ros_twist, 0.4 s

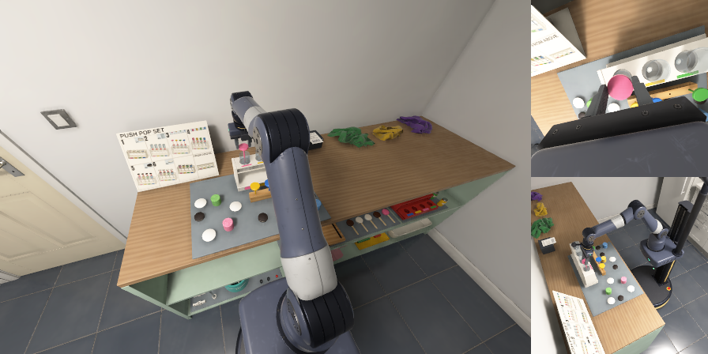R 698 32 255, 27 1 -96, 1 -100 0, 44. Base. Head -17 46. Camera 19 131 743, 67 -20 -72, -28 -96 0

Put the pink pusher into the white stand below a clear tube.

twist: {linear: {x: 0.000, y: 0.000, z: -0.033}, angular: {x: 0.00, y: 0.00, z: 0.00}}
gripper: {position: 0.041}
cmd_vel: {linear: {x: 0.000, y: 0.000}, angular: {z: 0.000}}
head: {pan: 0.00, tilt: 0.00}
